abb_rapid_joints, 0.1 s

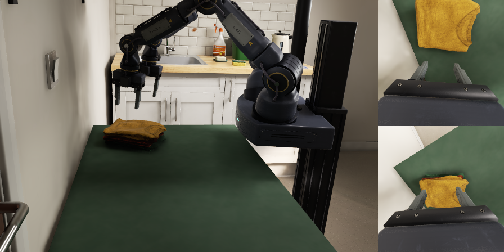R joints -10 47 3 83 -27 51 -52, 566 -107 193, 11 4 -99, -98 17 -11, 74. L joints -24 54 -22 72 2 53 -92, 601 94 194, 9 -9 -99, -98 17 -11, 66. Torso joints 561. Base. Camera 326 1378 551, 3 -95 -32, -100 -5 4
T_ROB_R: MoveAbsJ [-10.3,47.0,2.8,82.6,-27.0,50.5,-52.0], vmax, fine, tool0;
T_ROB_R: g_MoveTo 74.2;
T_ROB_L: MoveAbsJ [-23.6,54.4,-22.1,71.5,2.5,53.4,-91.5], vmax, fine, tool0;
T_ROB_L: g_MoveTo 66.3;
Set_torso [560.9];
Set_base [0.0,0.0,0.0];

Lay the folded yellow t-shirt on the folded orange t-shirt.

T_ROB_R: MoveAbsJ [-10.8,43.1,2.7,89.1,-27.1,48.7,-50.5], vmax, fine, tool0;
T_ROB_R: g_MoveTo 79.2;
T_ROB_L: MoveAbsJ [-24.4,50.0,-22.6,78.5,1.5,51.2,-91.9], vmax, fine, tool0;
T_ROB_L: g_MoveTo 79.3;
Set_base [-0.1,0.1,0.0];
